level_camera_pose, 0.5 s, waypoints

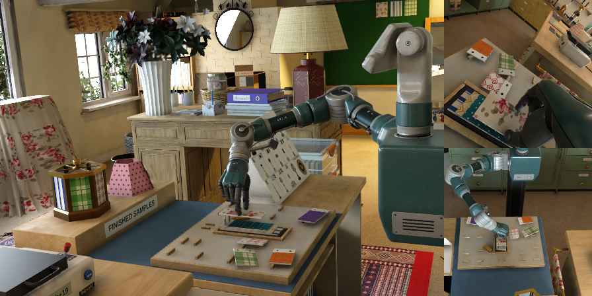R 28 506 1490, 6 100 -5, -38 -2 -93, 25, tips 15 17 124, 15 70 125, 6 45 63, -10 42 56, -22 41 51. Camera 597, -1 21 98, 100 6 0
R507626622506600495462498407025t500500500i500500500m500500500r500500500l500500500

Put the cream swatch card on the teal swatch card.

R507628622506600495462498407010t501516497i502483496r500499501
